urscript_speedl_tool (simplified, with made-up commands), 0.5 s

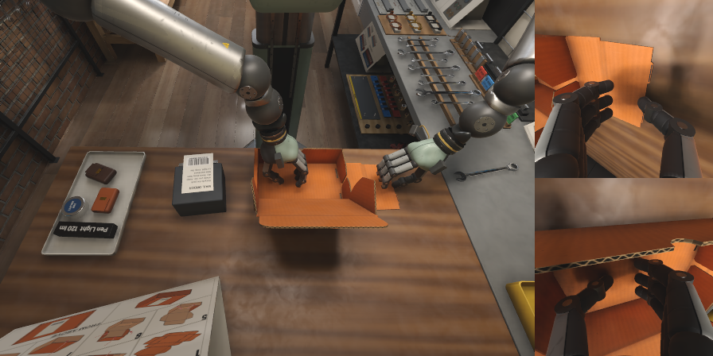R 68 584 354, 29 94 -18, 96 -29 7, 29, tips 0 -24 144, 23 23 147, 0 23 147, -23 23 147. L 345 580 347, -48 87 -12, 88 47 -7, 35, tips 0 29 145, 23 -23 146, 0 -23 146, -23 -23 146. Base. Camera 612, 1 86 52, 100 -2 0

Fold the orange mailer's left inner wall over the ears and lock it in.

right: speedl(in_tool([-0.001, -0.001, 0.000, 0.00, 0.00, 0.00]), a=5)
right: rq_move(167)
right: set_thumb([0.000, 0.002, 0.000])
right: set_index([0.000, 0.000, 0.000])
right: set_middle([0.000, 0.000, 0.000])
right: set_ring([0.000, 0.000, 0.000])
left: speedl(in_tool([-0.005, -0.025, -0.031, -0.12, 0.00, 0.00]), a=5)
left: rq_move(212)
left: set_thumb([0.000, -0.009, -0.002])
left: set_index([0.000, 0.000, 0.000])
left: set_middle([0.000, 0.000, 0.000])
left: set_ring([0.000, 0.000, 0.000])
set_base([0.000, 0.000, -0.002])
